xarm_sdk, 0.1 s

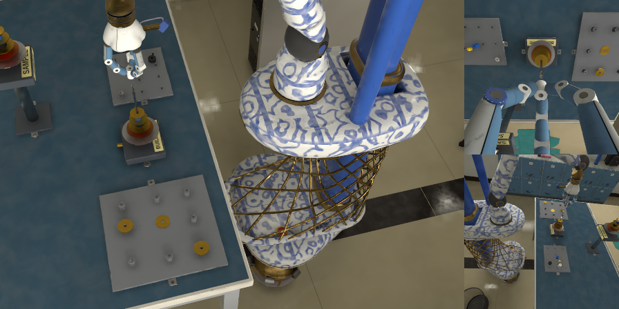R 509 17 1100, 1 0 -100, 48 87 0, 13, tips 0 -15 146, 12 7 146, -12 7 146. Base. Camera 525 939 2028, -17 -55 -82, -97 25 3
arm.set_servo_cartesian([509.4, 16.7, 1100.4, 179.8, 0.4, 151.0])
arm.set_gripper_position(75)
arm.move_thumb(0.0, -14.9, 146.3)
arm.move_index(12.1, 6.7, 146.2)
arm.move_middle(-12.1, 7.4, 146.4)
base.move(0.0, 0.0, 0.0)

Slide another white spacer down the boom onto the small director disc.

arm.set_servo_cartesian([509.7, 15.9, 1092.2, 179.7, 0.4, 151.0])
arm.set_gripper_position(0)
arm.move_thumb(0.0, -7.8, 143.3)
arm.move_index(4.3, 2.8, 142.3)
arm.move_middle(-5.1, 1.4, 142.4)
base.move(-0.1, 0.1, 0.0)
